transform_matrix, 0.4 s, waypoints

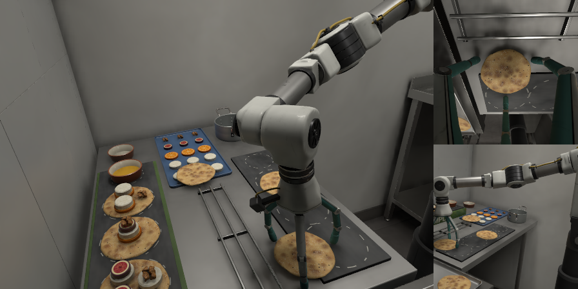R 616 46 16, -14 1 -99, -57 -82 7, 131, tips 0 -73 200, 62 36 199, -62 36 199. Base. Camera 910 390 499, -30 -84 -45, -93 37 -7
matrix: 0.812 -0.568 -0.138 0.616 -0.572 -0.820 0.011 0.046 -0.119 0.070 -0.990 0.016; gripper: 0.131; thumb: 0.000 -0.073 0.200; index: 0.062 0.036 0.199; middle: -0.062 0.036 0.199
base: 0.000 0.000 0.000

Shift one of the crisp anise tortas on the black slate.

matrix: 0.811 -0.568 -0.139 0.615 -0.572 -0.820 0.012 0.046 -0.121 0.070 -0.990 0.016; gripper: 0.113; thumb: 0.000 -0.062 0.200; index: 0.054 0.031 0.200; middle: -0.054 0.032 0.200
